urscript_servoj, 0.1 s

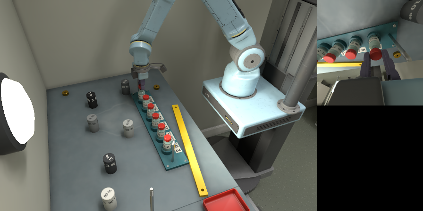R joints 17 33 0 121 -7 30 -25, 474 -126 108, 1 0 -100, 0 -100 0, 25. Torso joints 501. Camera 710 698 736, -27 -71 -65, -94 35 0
servoj([0.2927, 0.5744, -0.0035, 2.1064, -0.1277, 0.5208, -0.4315])
rq_move(168)
set_torso([0.501])

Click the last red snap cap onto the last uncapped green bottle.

servoj([0.2835, 0.5897, -0.0123, 2.1118, -0.1253, 0.4894, -0.4162])
rq_move(202)
